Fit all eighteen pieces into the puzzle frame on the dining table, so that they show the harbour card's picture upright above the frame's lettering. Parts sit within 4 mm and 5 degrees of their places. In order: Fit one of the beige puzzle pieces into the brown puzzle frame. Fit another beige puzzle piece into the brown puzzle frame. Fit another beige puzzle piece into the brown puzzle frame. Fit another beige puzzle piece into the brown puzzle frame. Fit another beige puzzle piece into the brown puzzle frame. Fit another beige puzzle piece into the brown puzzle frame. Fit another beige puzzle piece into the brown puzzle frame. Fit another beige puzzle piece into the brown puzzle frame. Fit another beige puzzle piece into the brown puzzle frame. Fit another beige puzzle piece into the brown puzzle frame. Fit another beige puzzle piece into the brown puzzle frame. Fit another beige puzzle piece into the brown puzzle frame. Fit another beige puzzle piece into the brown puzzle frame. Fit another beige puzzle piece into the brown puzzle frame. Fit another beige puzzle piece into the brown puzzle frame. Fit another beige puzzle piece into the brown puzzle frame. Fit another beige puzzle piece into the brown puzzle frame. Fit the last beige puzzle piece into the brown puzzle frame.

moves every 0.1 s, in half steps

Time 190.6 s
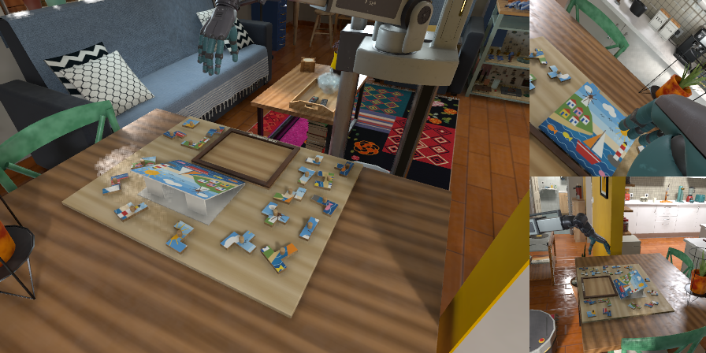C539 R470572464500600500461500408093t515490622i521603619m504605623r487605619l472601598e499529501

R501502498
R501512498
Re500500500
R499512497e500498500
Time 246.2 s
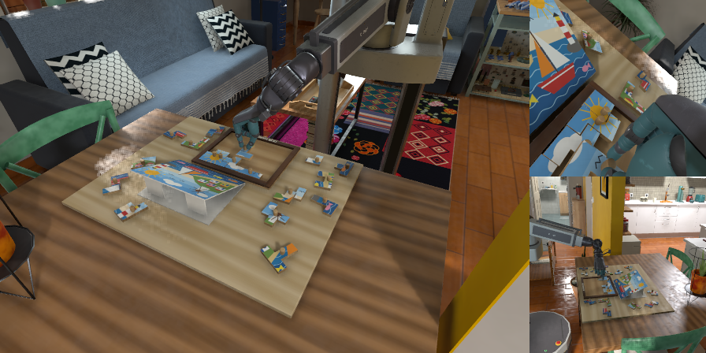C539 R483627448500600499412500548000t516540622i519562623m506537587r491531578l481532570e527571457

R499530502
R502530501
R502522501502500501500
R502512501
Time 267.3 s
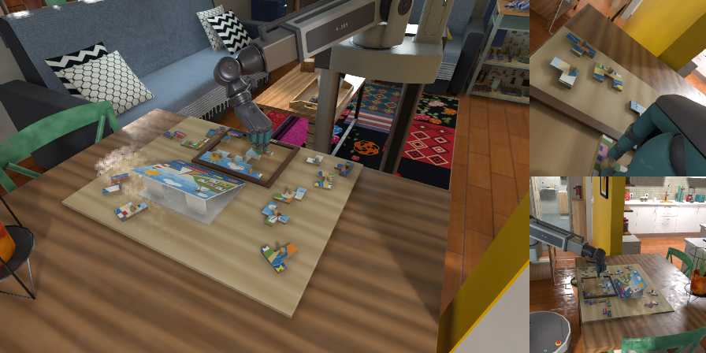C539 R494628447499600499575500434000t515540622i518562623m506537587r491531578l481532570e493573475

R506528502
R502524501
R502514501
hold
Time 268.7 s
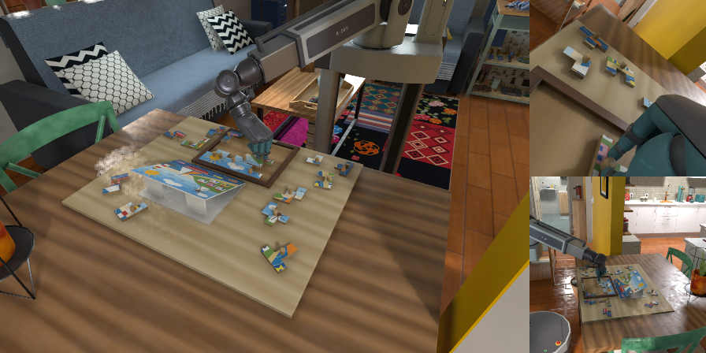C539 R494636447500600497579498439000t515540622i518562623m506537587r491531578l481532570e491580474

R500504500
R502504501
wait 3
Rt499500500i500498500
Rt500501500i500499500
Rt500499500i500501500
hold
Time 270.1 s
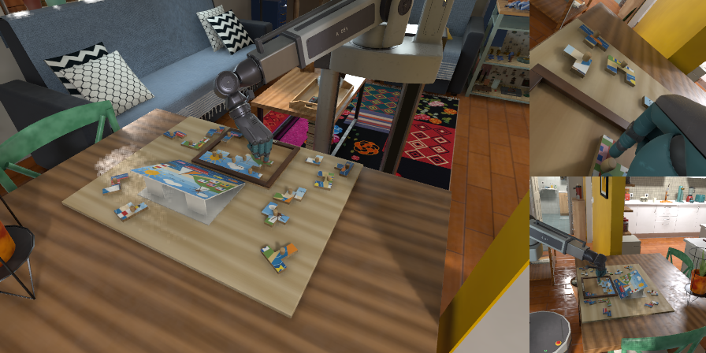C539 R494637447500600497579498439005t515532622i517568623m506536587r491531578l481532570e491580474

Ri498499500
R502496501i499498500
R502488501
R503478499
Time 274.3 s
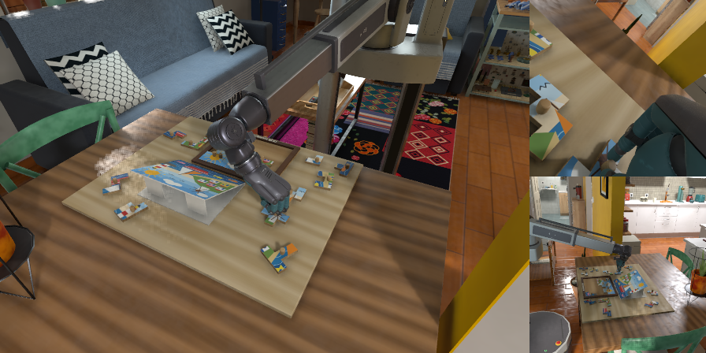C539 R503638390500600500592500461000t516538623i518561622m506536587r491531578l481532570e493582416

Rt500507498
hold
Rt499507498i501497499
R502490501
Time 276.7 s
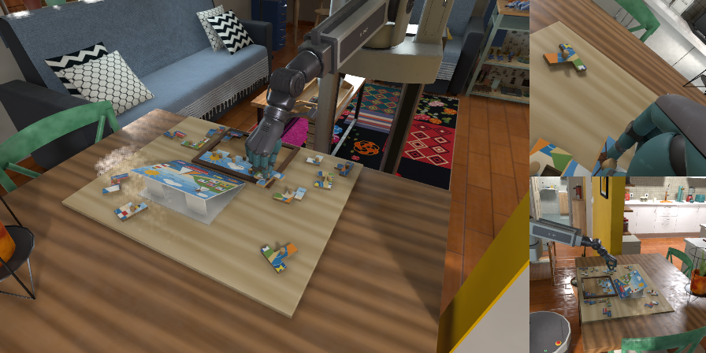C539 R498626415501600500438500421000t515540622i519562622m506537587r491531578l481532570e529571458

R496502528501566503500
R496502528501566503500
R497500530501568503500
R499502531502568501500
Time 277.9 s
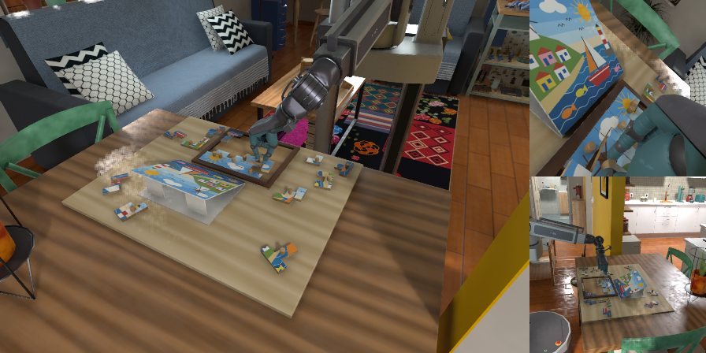C539 R495627433500600499409500541000t515540622i519562622m506537587r491531578l481532570e537572446

R501528504
R502528501
R502524501
R504514501
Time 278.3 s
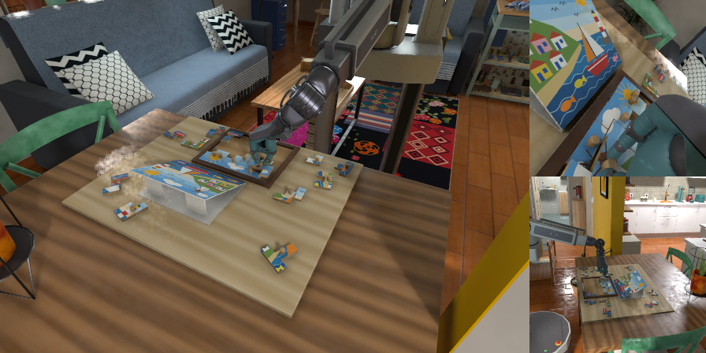C539 R495632434500600500410500545000t515540622i519562622m506537587r491531578l481532570e536576445

hold
hold
R502500501
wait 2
R502504501499508496500
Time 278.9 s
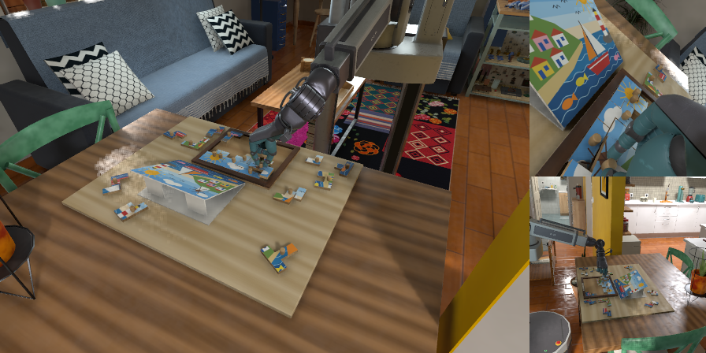C539 R495633434501600500411501545000t515540622i519562622m506537587r491531578l481532570e536576445

R502506501500512494500
R502508501500510494500
R502508501
R502508501
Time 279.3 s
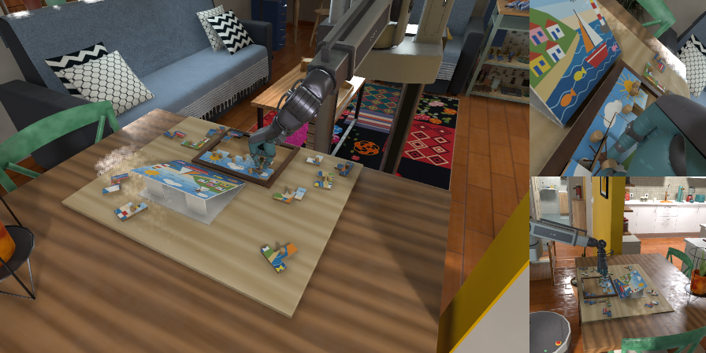C539 R495634434504600500414504550000t515540622i519562622m506537587r491531578l481532570e533577443

R502508501
R502510501
R502510501
hold
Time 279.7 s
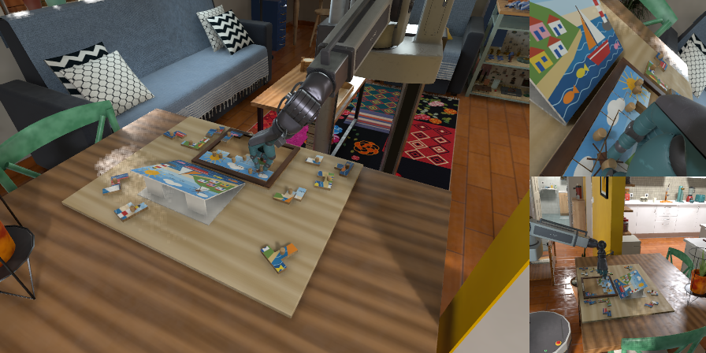C539 R495636434504600500414504550000t515540622i519562622m506537587r491531578l481532570e533578443

R502504501
hold
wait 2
Rt499500500i500498500
Rt499500500i500499500
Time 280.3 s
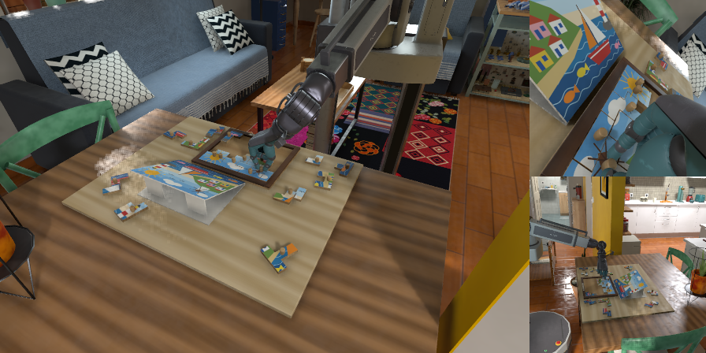C539 R495637434504600500414504550000t515540622i519562622m506537587r491531578l481532570e533579443

Rt500499500i500501500
hold
Rt500499500i500502500
hold
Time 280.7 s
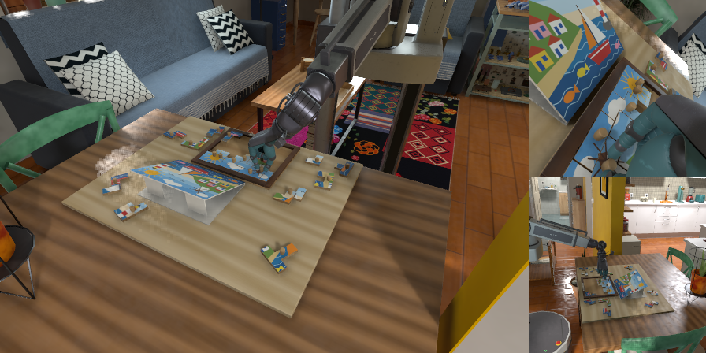C539 R495637434504600500414504550000t515537623i519564622m506536587r491531578l481532570e533579443

Rt500497499i499503500
Rt500494499i498505500
Rt500492499i497505500
R502492501t500494500
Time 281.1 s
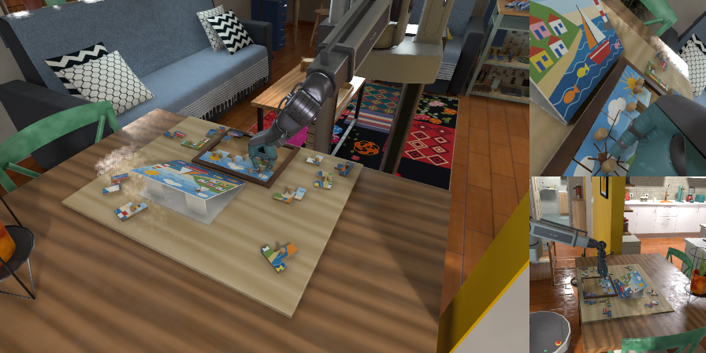C539 R495637434504600500414504550007t515531622i517569622m506536587r491531578l481532570e533579443

R502480501i498501500
R507472498500498500500i499499500
R514468490499496502500
R529474473499492502500i499498500
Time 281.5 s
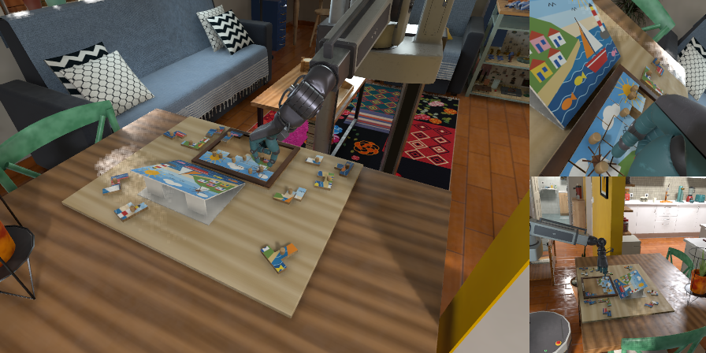C539 R497630432504600500413503548008t515529622i515569623m506536587r491531578l481532570e534574443

R547486458499488502500i500498500
R565496440501484504500i500498500
R576500431501482504500
R573500435499482504500i500499500
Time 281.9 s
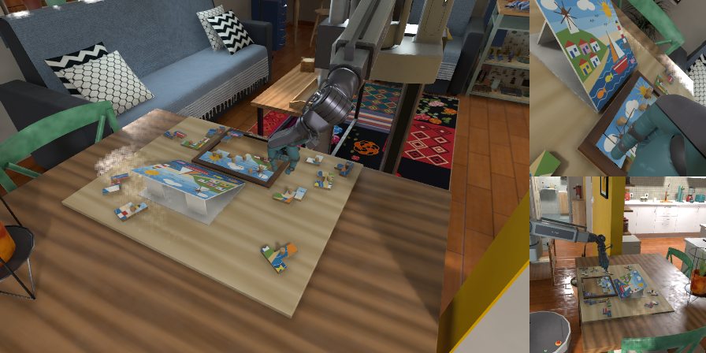C539 R508629421501600501408501539007t515529622i515567623m506536587r491531578l481532570e546573435

R561502444497484501500
R543504463497488501500
R525506479500492500500
R511506491
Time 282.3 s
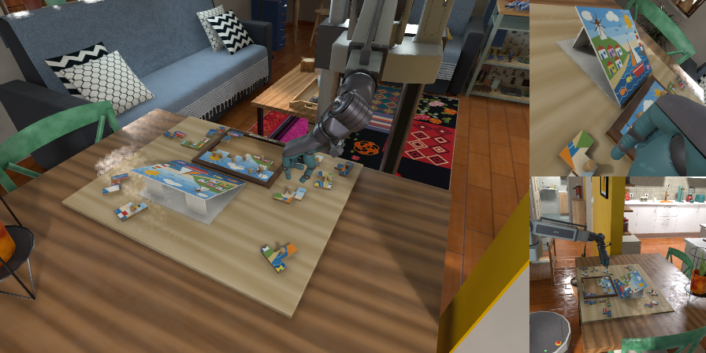C539 R517630413500600500405500531007t515529622i515566623m506536587r491531578l481532570e554574430

R505508497
hold
hold
hold
R495512496
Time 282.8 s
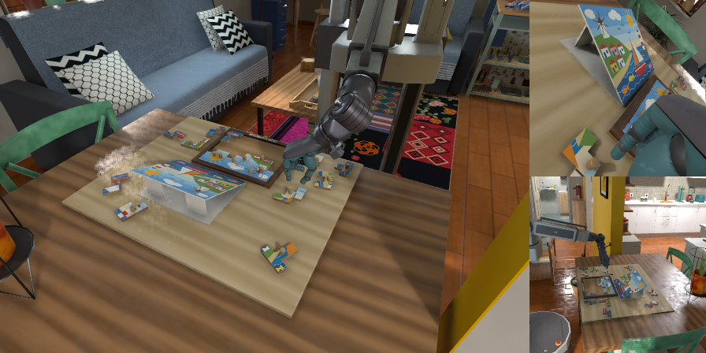C539 R517631412500600500405500531007t515529622i515566623m506536587r491531578l481532570e554575430

R489524495
R489530495
R493528496
R498522499
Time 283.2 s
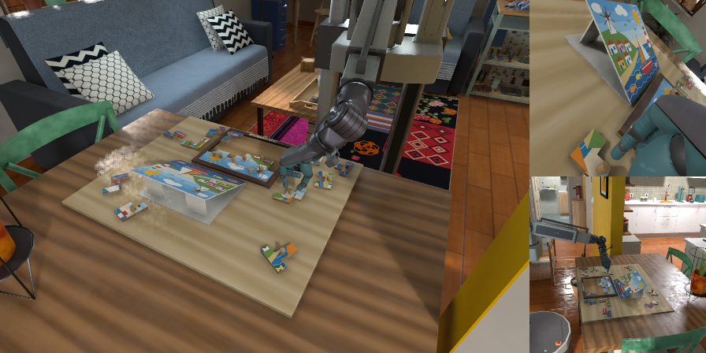C539 R515636411500600500405500531007t515529622i515566623m506536587r491531578l481532570e552579428

R502516501
R502508501
R502504501
hold
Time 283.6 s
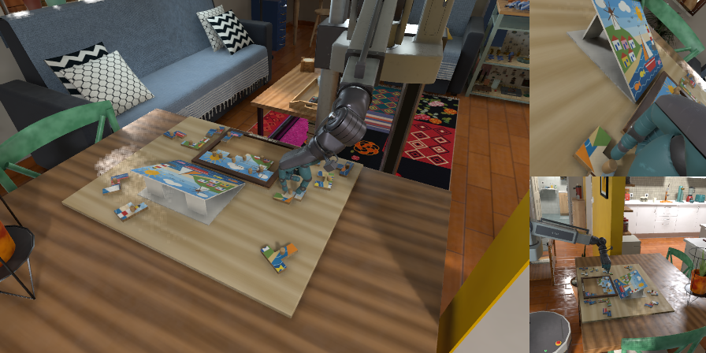C539 R515638411500600500405500531007t515529622i515566623m506536587r491531578l481532570e552581428

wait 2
Rt500503500i501498500
hold
Rt500503500
Rt500504500i501498500
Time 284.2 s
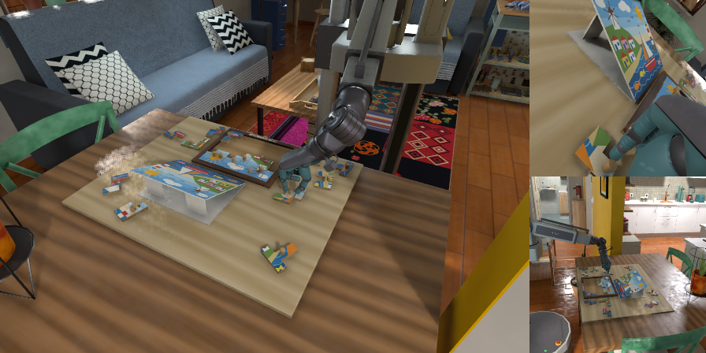C539 R515638411500600500405500531003t515532622i516564623m506536587r491531578l481532570e552581428

Rt501504500
Rt501504500
Rt501504500i501498500
Rt501504500i501497500
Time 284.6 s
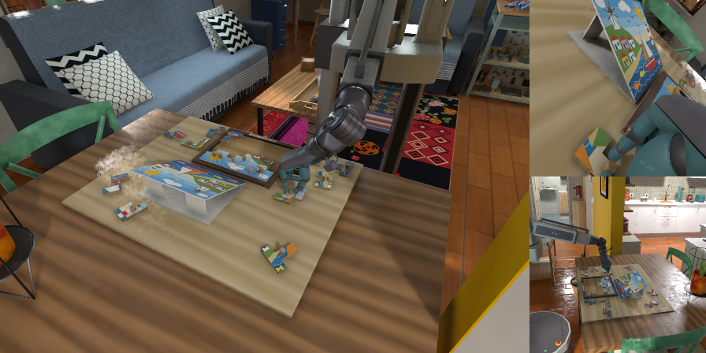C539 R515638411500600500405500531000t516537622i518562622m506536587r491531578l481532570e552581428

Rt501504500
Rt501505499i501497499
Rt500507498
Rt500507498
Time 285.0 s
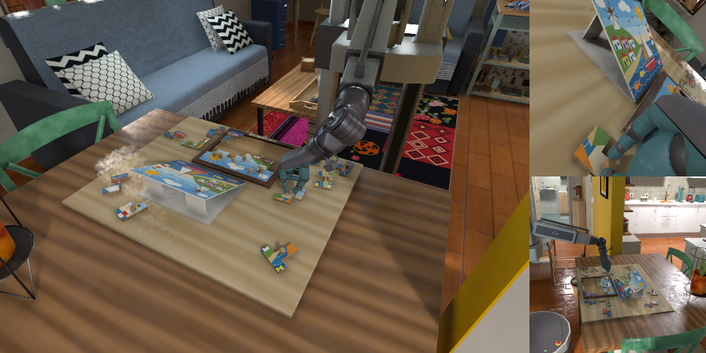C539 R515638411500600500405500531000t516539622i519562622m506536587r491531578l481532570e552581428

R502498501
R502488501t499506498
R501476503
R501462504500494500500
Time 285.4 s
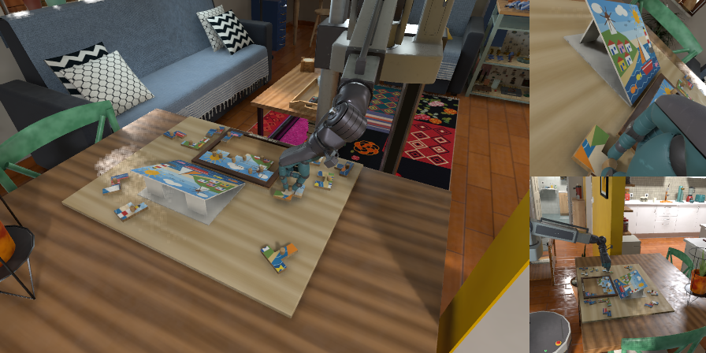C539 R515636411500600500405500531000t515540622i519563622m506537587r491531578l481532570e552579428

R498454508500488500500
R491458514500476500500
R485470521499462502500
R478484524499446502500
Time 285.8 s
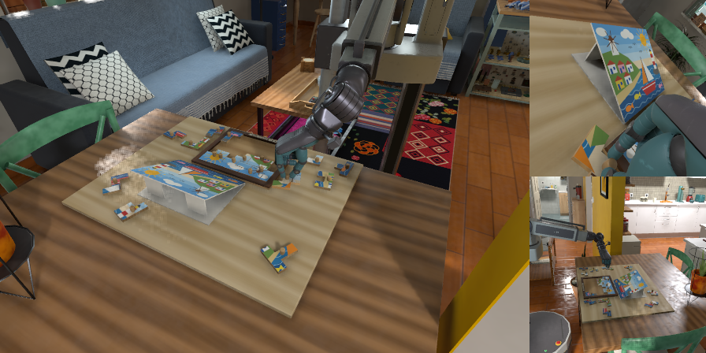C539 R513627413500600500401500514000t515540622i519563622m506537587r491531578l481532570e551572435

R469494524500438500500
R463500518500434500500
R457500512499434502500
R453500510497434501500
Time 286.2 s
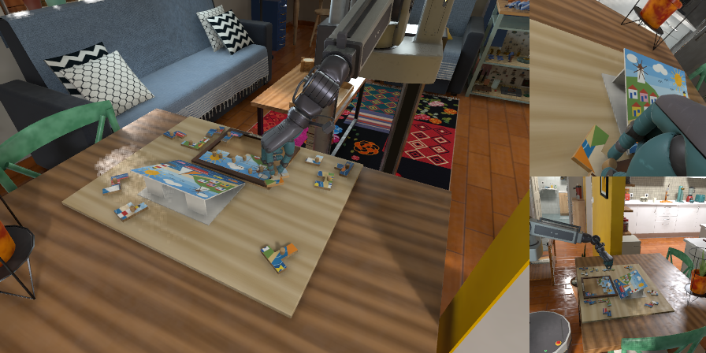C539 R505626417500600501405501469000t515540622i519563622m506537587r491531578l481532570e543571450

R452502514498434499500
R455502524498432499500
R461500532499432502500
R470500543499434502500
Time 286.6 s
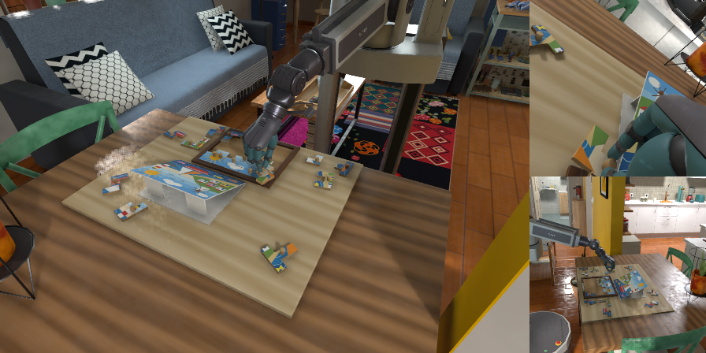C539 R495626422500600501435501424000t515540622i519563622m506537587r491531578l481532570e529570461

R478502550498434499500
R487502557498434499500
R494500559498434499500
R497500558500432500500
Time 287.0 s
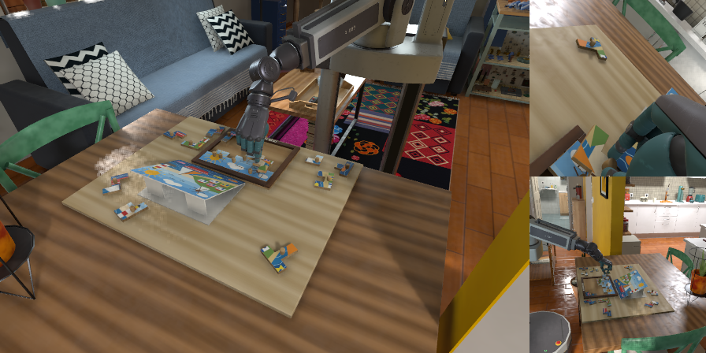C539 R492626434499600500478500402000t515540622i519563622m506537587r491531578l481532570e517570475

R494502553500432500500
R488502546501434498500
R481502542501432498500
R476500537503434499500
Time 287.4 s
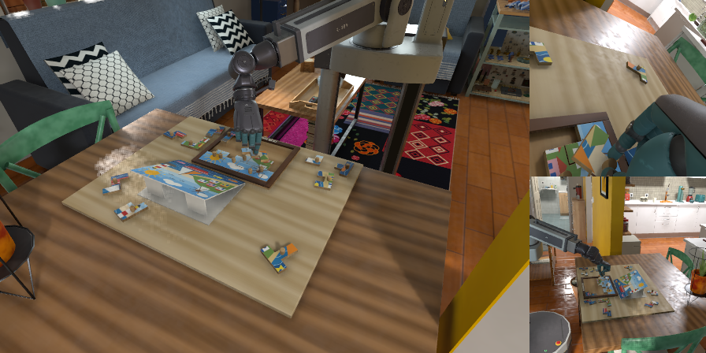C539 R488626443498600499526499403000t515540622i519563622m506537587r491531578l481532570e503571481

R474500536503434499500
R474502536503434497500
R474502536503432499500
R475502534503434499500
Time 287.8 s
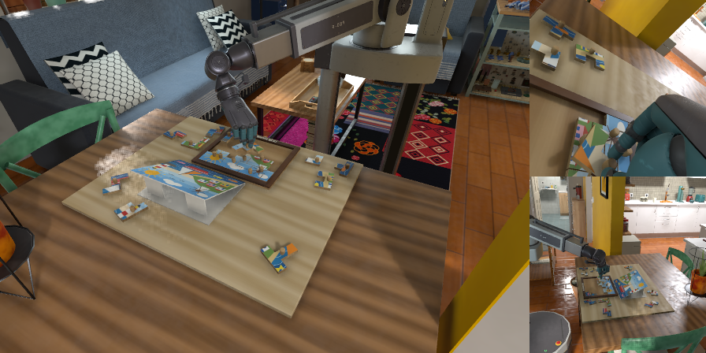C539 R483626450499600499567500426000t515540622i519563622m506537587r491531578l481532570e487571480

R475502532503440499500
R479504527503450499500
R488508519503464499500
R495518511503478499500
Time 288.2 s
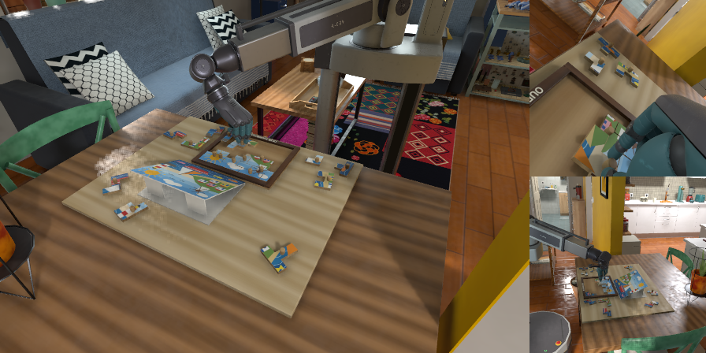C539 R479627455499600498587500450000t515540622i519563622m506537587r491531578l481532570e476572477

R498528506503490499500
R501528503
R501522503
R502514501
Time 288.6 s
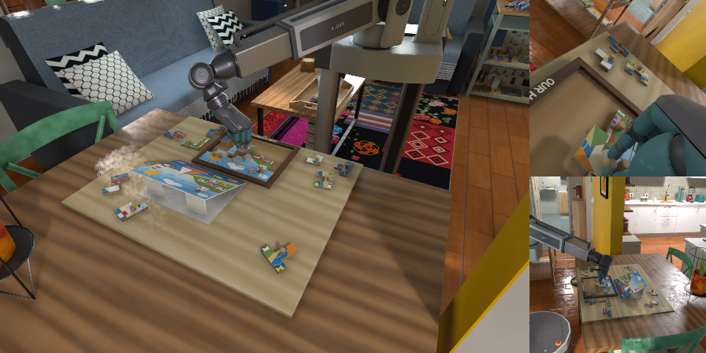C539 R478633455500600499589500454000t515540622i519563622m506537587r491531578l481532570e475576476

R502506501
hold
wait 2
R502504501503498503500
R500506500507498504500
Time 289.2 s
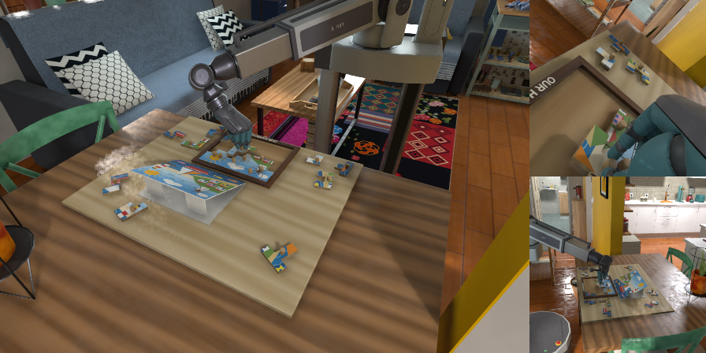C539 R478633455499600500589501454000t515540622i519563622m506537587r491531578l481532570e475577475

R500508500508498502500
R502508501
R504508501
R504508501
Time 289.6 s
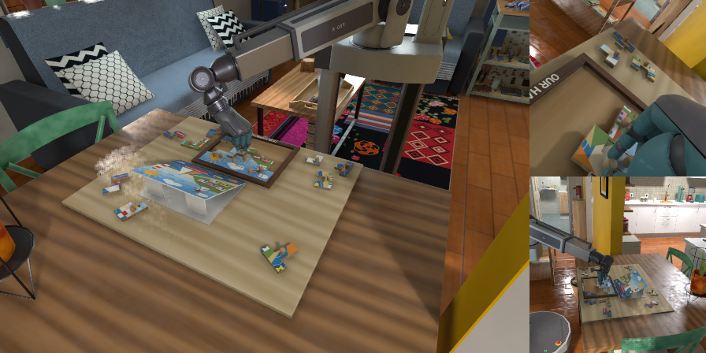C539 R478635455498600504589503455000t515540622i519563622m506537587r491531578l481532570e475578474

R502508501
R503508499
R503506499
R504506499
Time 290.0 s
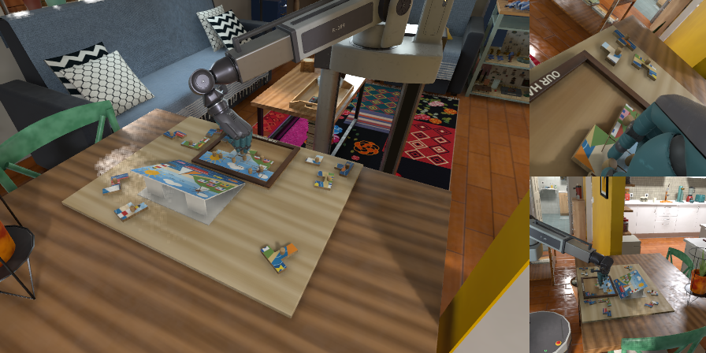C539 R478636455498600504589503455000t515540622i519563622m506537587r491531578l481532570e475579474

hold
hold
hold
Rt499500500i500498500
Rt500500499i500499500
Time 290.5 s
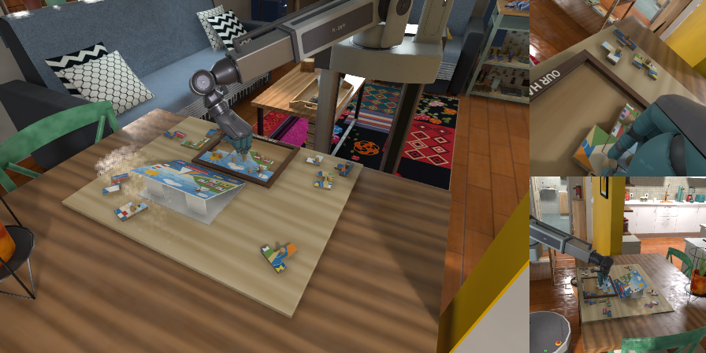C539 R478637455498600504589503455000t515540622i519563622m506537587r491531578l481532570e475580473

Rt500499500i500501500
hold
Rt500499500i500502500
hold
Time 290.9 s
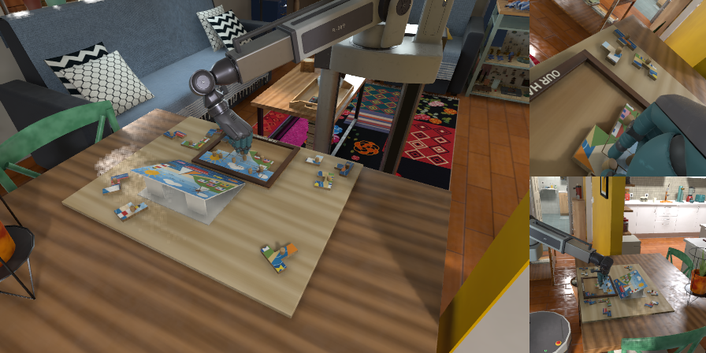C539 R478637455498600504589503455000t515538622i519565622m506536587r491531578l481532570e475580473

Rt500499500
Rt500495500i499503500
R502498501t500492500i498504501
R501490503i497504501
R504480501i498502500
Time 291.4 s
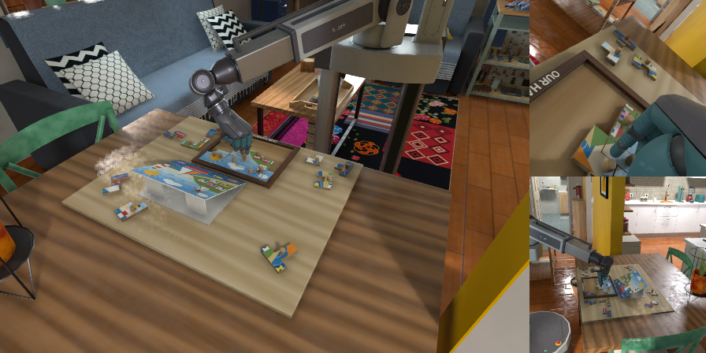C539 R478636455498600504589503455007t515531622i517569623m506536587r491531578l481532570e475579474

R506472494500504500500t500498500i499500500
R510468482500510500500i499498500
R516478461499524502500
R523488438497538501500i500497500
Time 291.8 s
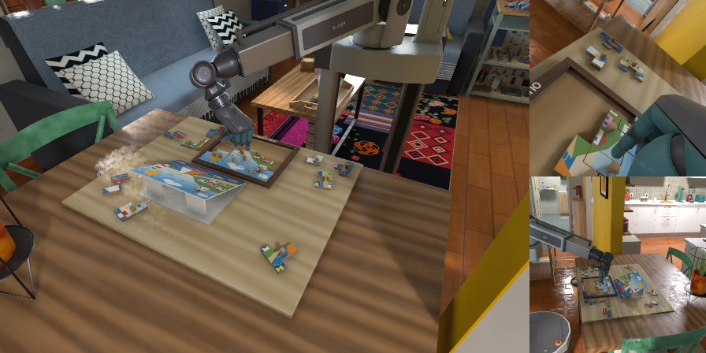C539 R479630452498600504587503450008t515529622i515568623m506536587r491531578l481532570e478574472

R529496415497552501500
R533500399496560501500
R538500390495566503500
R539500389495568503500
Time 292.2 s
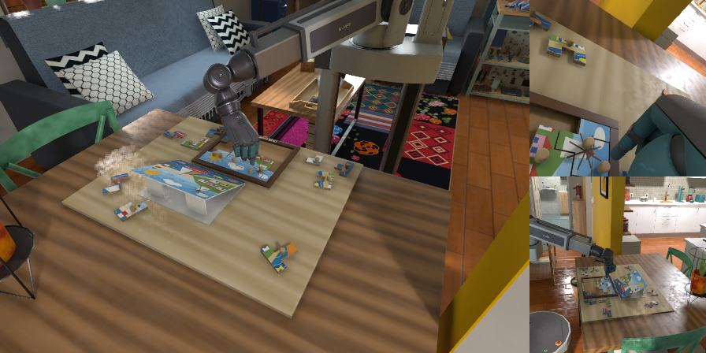C539 R486630431499600504557503418007t515529622i515566623m506536587r491531578l481532570e489573463

R538500390495566503500
R538502390495566503500
R541502389495568503500
R541502389495568503500
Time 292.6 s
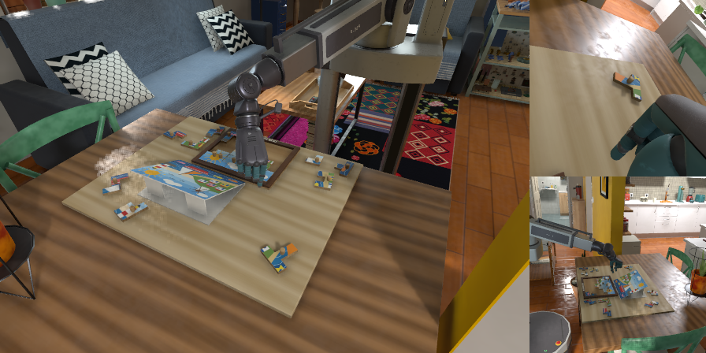C539 R494630408500600503513503401007t515529622i515566623m506536587r491531578l481532570e505573450

R539500389495568503500
R539500389495568503500
R539502387495566503500
R539502389495564503500
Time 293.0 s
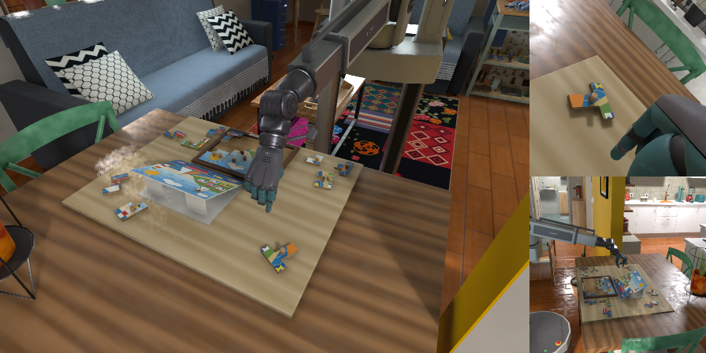C539 R501630385500600502465502406007t515529622i516566623m506536587r491531578l481532570e522574431

R535500400495558503500
R531498415495550503500
R522502444497534501500
R515504465497520501500
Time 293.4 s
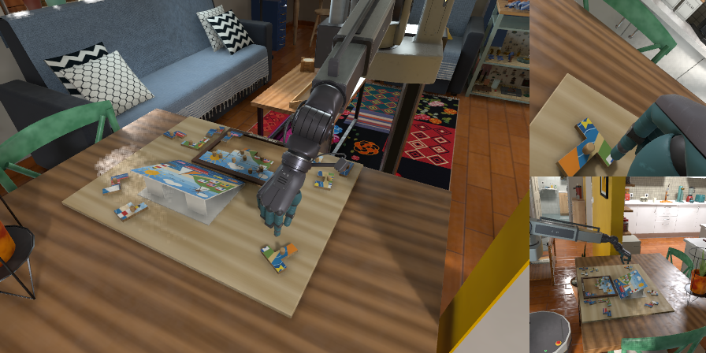C539 R507630368500600500435500424007t515529622i516566623m506536587r491531578l481532570e534575413

R507506485499510502500
R504508495
R504506501500500500500
hold
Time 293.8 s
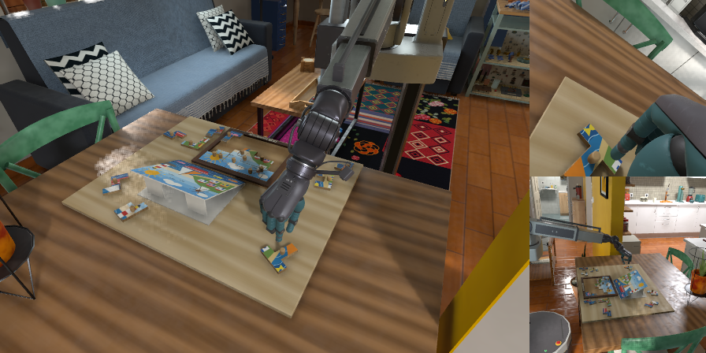C539 R507631366500600500432500427007t515529622i516566623m506536587r491531578l481532570e535576411

hold
hold
R500512487
R497522476
